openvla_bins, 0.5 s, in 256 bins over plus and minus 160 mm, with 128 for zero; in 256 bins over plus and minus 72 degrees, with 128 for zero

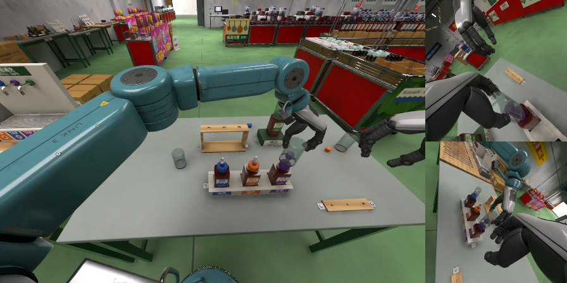R 379 33 320, 0 71 70, -68 -52 52, 30, tips 15 24 124, 24 69 126, 6 69 126. L 254 11 428, -1 70 71, -100 -5 3, 45, tips 16 -16 124, 24 -76 125, 6 -76 125. Base. Head 12 45. Camera 1341, 0 -71 -70

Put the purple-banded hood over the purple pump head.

128 128 128 128 128 128 79 128 128 128 128 128 128 128 128 128 128 150 149 128 128 128 80 128 128 128 128 128 128 128 128 128 128 128 128 128 128
